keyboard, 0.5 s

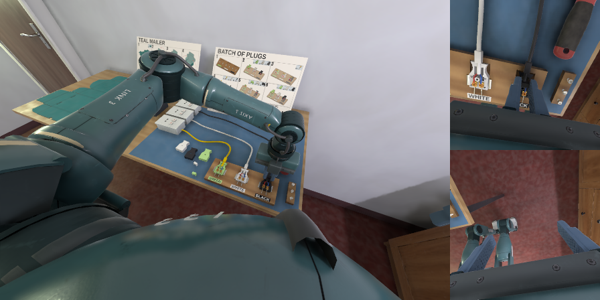R 439 280 61, 0 100 0, 92 0 -39, 110. L 148 434 267, 0 100 0, 92 0 -39, 14. Base. Head 23 49. Camera 481, 0 75 66, 100 0 0

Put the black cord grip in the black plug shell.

L> f8 x14
